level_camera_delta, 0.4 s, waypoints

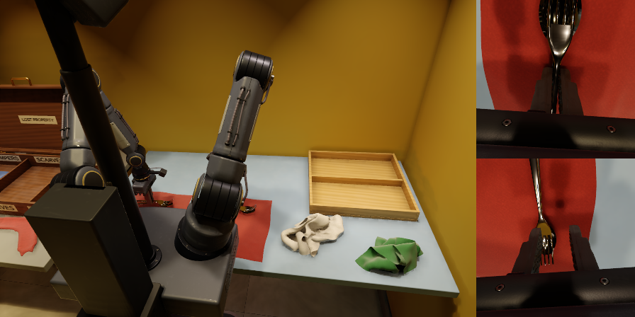R -60 763 912, 0 100 0, 18 0 98, 30. L -421 827 951, 0 100 0, -18 0 -98, 7. Base. Camera 1634, -4 56 83, 100 7 0

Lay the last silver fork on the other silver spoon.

R500500500500500500500 L500502500500500500515 B500500500
